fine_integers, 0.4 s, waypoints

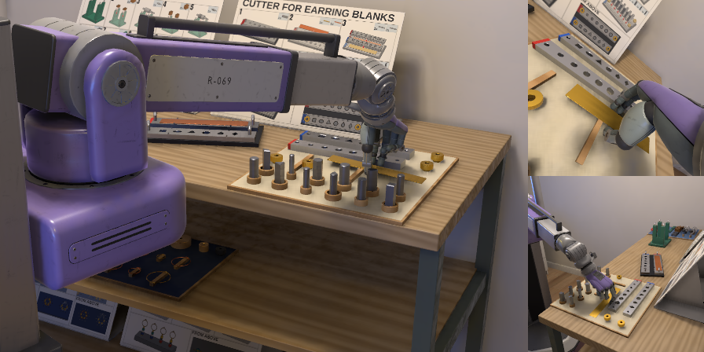R 757 50 26, -2 6 -100, 96 29 0, 36, tips 15 22 122, 24 73 123, 6 74 123, -8 31 78, -18 32 70. Base. Camera -544 -895 626, 67 64 -37, 69 -72 1
75747,5009,2576,-18346,-24828,-548,3603,1504,2237,12179,2382,7312,12282,642,7368,12285,-834,3112,7802,-1818,3230,7005,0,0,0

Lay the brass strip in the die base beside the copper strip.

75743,5035,2578,-18355,-24832,-553,2678,1504,2737,12179,2381,6894,12282,641,6838,12284,-848,3113,7711,-1799,3252,7061,0,1,0
